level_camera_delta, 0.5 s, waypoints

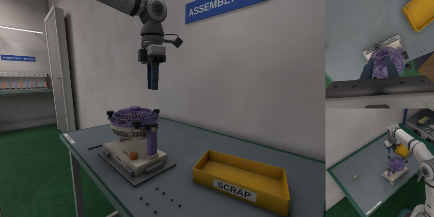R -34 30 539, -1 100 -1, 37 0 -93, 30. Base. Camera 275, 0 19 98, 100 -1 0

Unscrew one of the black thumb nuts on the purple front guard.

R517548516500533499500
